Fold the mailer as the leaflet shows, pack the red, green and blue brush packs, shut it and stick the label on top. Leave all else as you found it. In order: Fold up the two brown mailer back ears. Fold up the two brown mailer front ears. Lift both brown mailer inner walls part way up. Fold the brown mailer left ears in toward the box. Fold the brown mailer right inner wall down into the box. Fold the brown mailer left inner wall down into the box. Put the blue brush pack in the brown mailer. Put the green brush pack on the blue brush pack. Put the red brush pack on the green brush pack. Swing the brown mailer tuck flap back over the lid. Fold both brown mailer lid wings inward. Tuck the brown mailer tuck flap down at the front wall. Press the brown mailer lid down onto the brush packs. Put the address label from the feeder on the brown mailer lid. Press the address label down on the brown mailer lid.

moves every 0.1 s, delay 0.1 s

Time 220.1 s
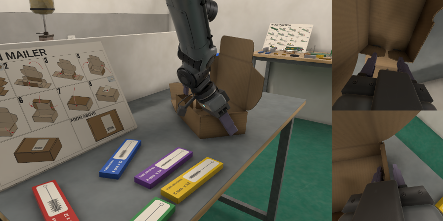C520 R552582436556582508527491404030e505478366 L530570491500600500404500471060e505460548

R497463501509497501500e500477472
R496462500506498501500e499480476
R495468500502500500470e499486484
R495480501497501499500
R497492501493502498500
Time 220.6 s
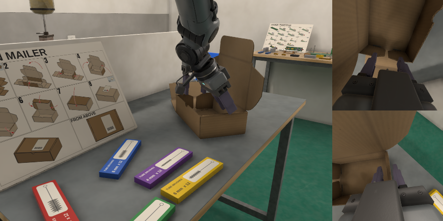C520 R550565436555582515529498404030e505470356 L530570491500600500404500471060e505461548

R498501502493502497500
R500507500494502498500
R500510499496502499500
R500510499
R500508500
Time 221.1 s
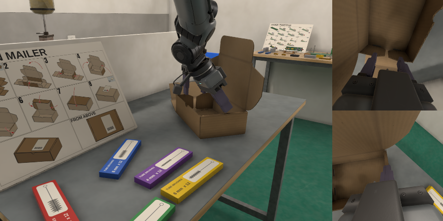C520 R549567437558581506526488404000e506473361 L530570491500600500404500471060e505460548

R500508500
hold
hold
L498486511500490499494
L495474522501480498500
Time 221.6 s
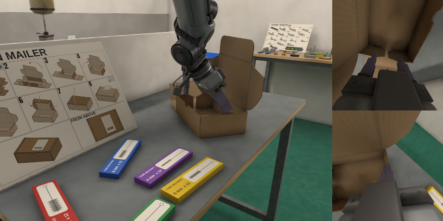C520 R549568436558581506526488404000e506473361 L530568492500600500406500465060e505460550

L494481530501474497500e488489531
L493493531500471496510
L492499533499469497500
L492500534499469497506
L493499534499469496500
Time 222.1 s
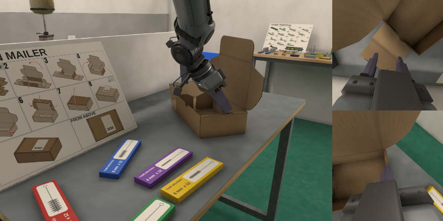C520 R549568437558581506526488404000e506473361 L526563510507600502440505420065e495458568

L493499533499469496500
L492499533498469496500e477496526
L492499533498470496500
L493499534497470496500
L493502532497470496500
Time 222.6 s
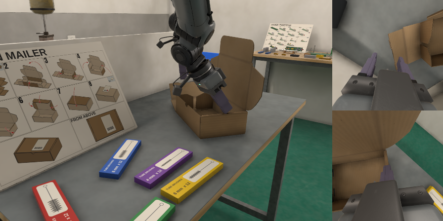C520 R549568437558581506526488404000e506473361 L522562528513599503496504400060e481457582

L493513528497473496500
L495525521498479496500
L497528512499488498500
L499524502
L500514499e504504496
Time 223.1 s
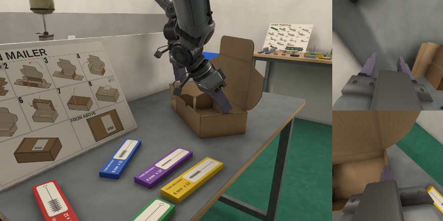C520 R549568437558581506526488404000e506473361 L520574537517598505528500404060e474462586

hold
hold
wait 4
L500499500
hold
L500500500
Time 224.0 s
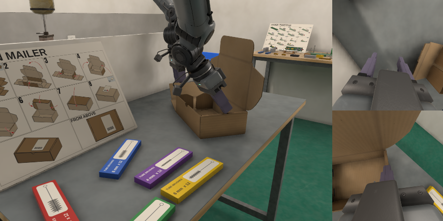C520 R549568437558581506526488404000e506473361 L520574537517598505528500404060e475462585

hold
hold
L503500491
L507497482500500499500
L510484478501500494500
L510470477503500489500
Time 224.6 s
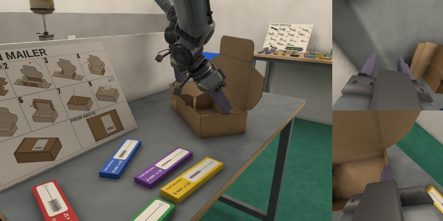C520 R549568437558581506526488404000e506473361 L522573532519598505527500404060e478463583

L511468475504500487500
L512472472504500487500e516499488
L513477468504500487500e521503481
L514481466504500486500e518513477
L514487464504500486500e513526473
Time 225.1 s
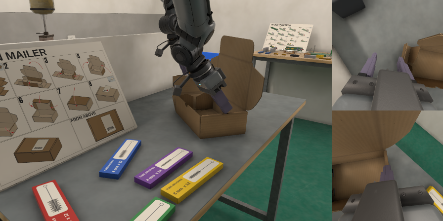C520 R549568437558581506526488404000e506473361 L529558516542590512527500404059e486464575

L513492465504500488500e509533471
L510499471502500492500e502530475
L507505477e498524481
L506508480e498521482
L506509479e499519482
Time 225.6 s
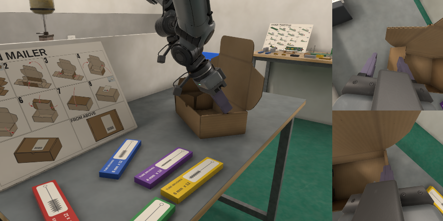C520 R549568437558581506526488404000e506473361 L535556499555582516527500404059e487480562

L505512480e498517483
L504513483e498513486
L503513488e499508490
L501514494e500503495
L500516498e500501498
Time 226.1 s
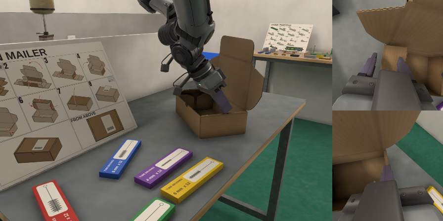C520 R549568437558581506526488404000e506473361 L538562490555582516528500404060e487486556

L500517498e503499497
L500518498e506497494
L500519498e506497493
L499522501e505497493
L499523502500500501460e505498493
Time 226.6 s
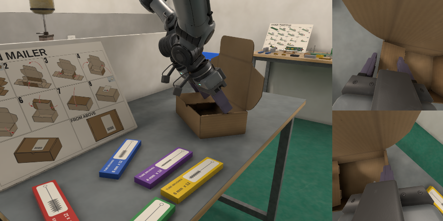C520 R549568437558581506526488404000e506473361 L538572488555582516528500404059e489485553

R500505499 L498522504500500501460
R500503499 L497520508500500500460
L497514508
L498508507500501500460
L498503507501500501465
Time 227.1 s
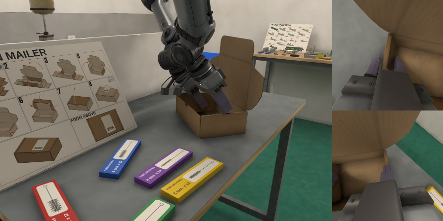C520 R549568437558581506526488404000e506473361 L538582491556582515528499404030e491484552

L497503508502500501500
hold
hold
L498503504506498502500
L498502505510497503500
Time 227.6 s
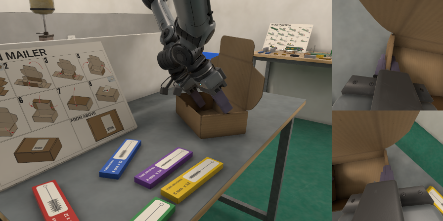C520 R549568437558581506526488404000e506473361 L537582492556582515528499404015e490485552

L499501505512497504500
L500501504511497503500
R499503500 L500505503508497502500e497513482
L501510503
L501512503
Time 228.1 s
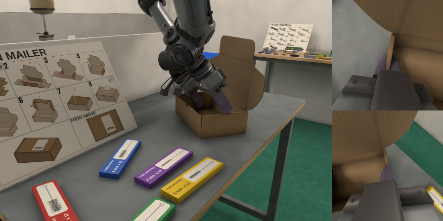C520 R549568437558581506526488404000e506473361 L536582493552581525530510405016e489488548

L501514503505497501514
L501515503
hold
hold
L502507503504498500500
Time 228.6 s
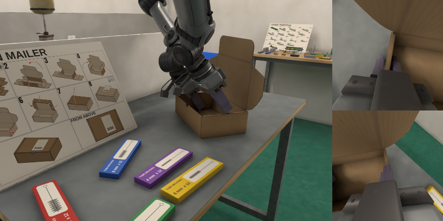C520 R549568437558581505526488404000e506473361 L536584493551582526530512405030e488490547

L502507502
hold
hold
R485487493504494504500e497485480 L502483500497500496500
R469473486505489508540e491474461 L501460498492502495500
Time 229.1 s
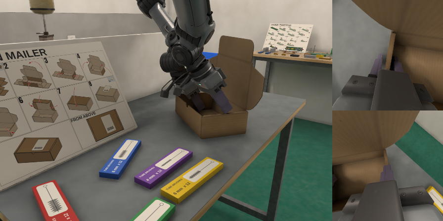C520 R548567437558581507527489404000e506471357 L536583493550583527530513405030e488490549

R459476480499486509540e489476465 L497448497493503497500
R453490478491482509540e492483478 L493449500497505501500e475509522
R449497476487480510540e495486485 L489460507501509506500e469521513
R448499475487480510540e495488488 L487473513504514510470e472522502
R450498474488480510540e495490488 L487484516506519513500e496499506
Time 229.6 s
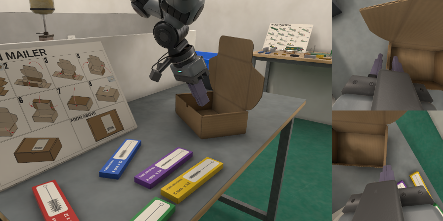C520 R524559425539591512557487419015e501461344 L532559494549586514517506402030e476494559

R450498474489480510534e494490489 L486492519507522515500e522467516
R451498475490479510500e494491489 L487494522506522516500e526455522
R449498475491478511500e493493489 L484495522505523518500e519457523
R448498474492479512500e492494489 L482496521503524517500e512460521
R449500474493479512500e491496489 L483495520502525516500e508461520
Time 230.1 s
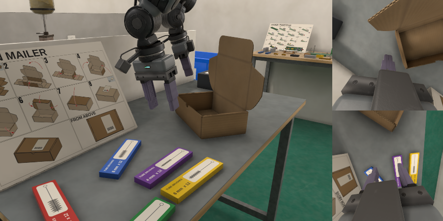C520 R496557410517598506586488451056e497457338 L524555505526596507472515405000e485473570

R453506476494479511500e489501490 L484495520501525516500e506462517
R458513479495482510500e489506492 L485496519499524515500e505464513
R474519487497489506500e493509497 L488497515498519512500e503472510
R491521495e497510501 L491497511499514509500e502481506
R499514499 L495498506e501491503
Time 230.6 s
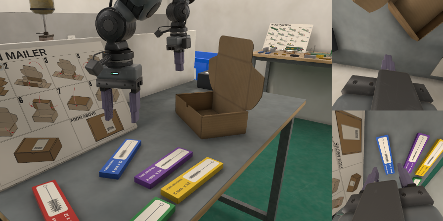C520 R476564400500600500598500479056e492460335 L516553514502600500433502425000e487457577

L499500501500502501500e500498501
hold
hold
hold
hold
R501500501 L500500500
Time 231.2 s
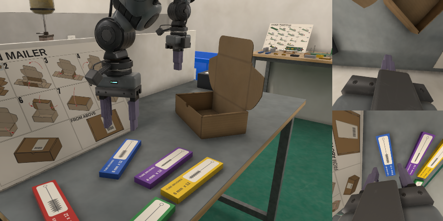C520 R476566400500600500598500479056e492460335 L515553515500600500430500428000e487456577

R502500501
hold
R501500500
hold
hold
R500519500
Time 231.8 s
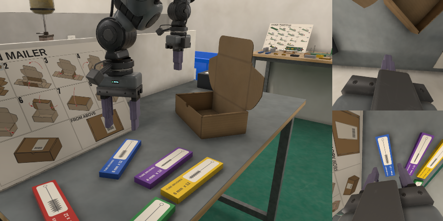C520 R477566400500600500598500479056e493460335 L515553515500600500430500428000e487456577

R500538500
R498541500500499501500e489525502
R499535500e490522502
R500526499e496514504
R501517500e500507504
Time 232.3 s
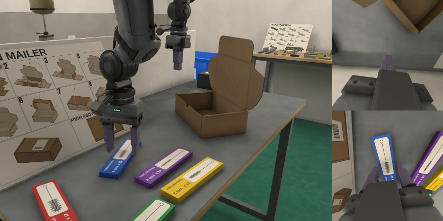C520 R476585400499600499598500480056e489471338 L515553515500600500430500428000e487456577

R500509500
hold
hold
R500499500500500500497
hold
hold
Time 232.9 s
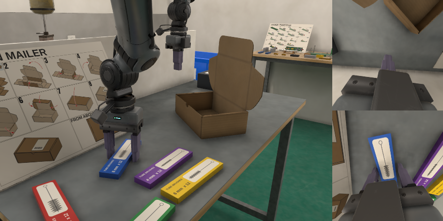C520 R476587400500600499598500480056e489472338 L515553515500600500430500428000e487456577

hold
R500500500500500500497
hold
R500500500500500500497
hold
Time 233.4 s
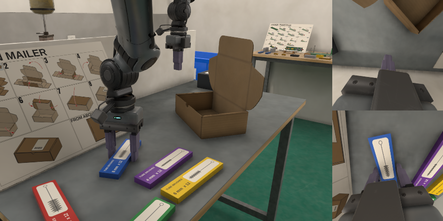C520 R476587400500600499598500480047e489472338 L515553515500600500430500428000e487456577

R500500500500500500497
hold
hold
R500500500500500500497
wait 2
R500476500
R500451500
R501442499e503472486
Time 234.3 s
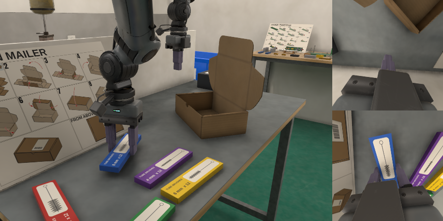C520 R476576400500600500598500480045e489467335 L515553515500600500430500428000e487456577

R503445502e509474494
R515458513500496500500e520481510
R530472525500492500500e531488525
R539486533500489500500e535493534
R543496536500488500500
